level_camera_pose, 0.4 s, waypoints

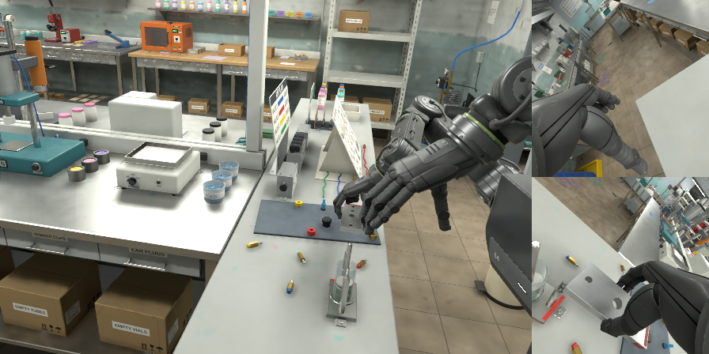R 252 538 972, 0 100 0, -97 0 24, 48, tips 13 9 105, 20 69 105, 5 69 105, -9 35 47, -18 35 43. L 191 264 467, 0 100 0, 100 0 -3, 81, tips 13 10 103, 18 -89 104, 3 -90 105, -11 -90 102, -24 -88 86. Base. Camera 719, 2 41 91, 100 -5 0
R563634493500600500403500524048t500500500i500500500m500500500r500500500l500500500 L548566367500600500600500497081t500500500i500500500m500500500r500500500l500500500 B500500500

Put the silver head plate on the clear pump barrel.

R557628465500600500402500519033t501513499i500494500m500494499 L548566366500600500600500497081
